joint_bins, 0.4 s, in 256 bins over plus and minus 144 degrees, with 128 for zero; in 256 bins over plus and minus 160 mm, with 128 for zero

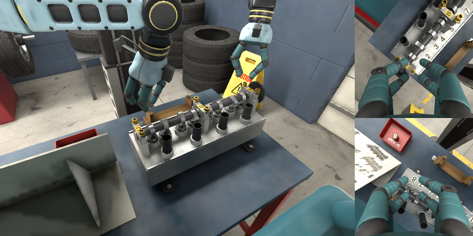R joints 80 25 -89 95 -90 102 125, 408 -88 220, -24 -17 -96, -58 81 0, 19, tips 19 -18 131, 19 17 131, -19 17 131, -19 -17 131. L joints 108 73 -121 125 -94 57 -90, 429 231 222, 20 -24 -95, -77 -64 0, 20, tips 19 19 131, 19 -18 131, -19 -18 131, -19 17 130. Torso joints 803. Base. Camera 796 -202 509, -66 35 -66, 48 88 0

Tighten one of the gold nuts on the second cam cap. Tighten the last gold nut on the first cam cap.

133 122 122 131 123 125 98 47 128 128 128 128 128 128 128 128 128 128 128 128 126 121 129 131 114 137 180 48 128 128 128 128 128 128 128 128 128 128 128 128 129 128 128 128
